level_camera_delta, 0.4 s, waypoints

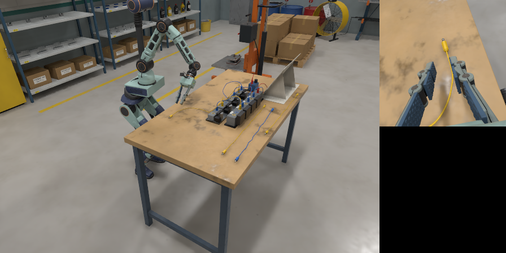R -89 861 1718, -39 65 -65, -86 -1 51, 29. Base. Camera 944, -1 53 85, 100 2 0

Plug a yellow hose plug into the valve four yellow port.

R473531492491486506500 B500500500
